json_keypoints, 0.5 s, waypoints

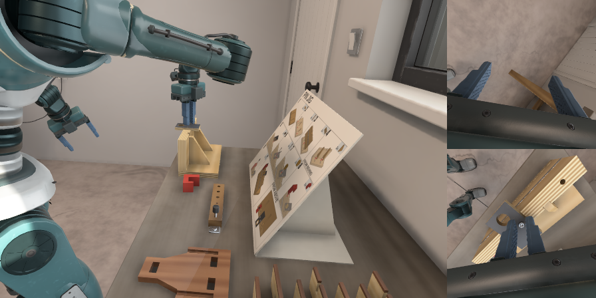R 487 -39 977, 0 -1 -100, 100 5 0, 15. L 299 316 861, 49 9 -87, 83 -36 43, 88. Base. Camera -146 -682 1240, 73 57 -37, 63 -78 5
{"right": {"points": [487.2, -37.9, 1097.4, 470.0, -40.0, 977.4, 504.8, -38.4, 977.4]}, "left": {"points": [240.0, 304.8, 965.2, 343.7, 296.7, 884.5, 253.8, 335.2, 837.8]}, "base": [0.0, 0.0, 0.000]}

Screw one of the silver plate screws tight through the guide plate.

{"right": {"points": [487.6, -38.5, 1097.6, 477.3, -53.3, 977.7, 497.6, -25.1, 977.5]}}
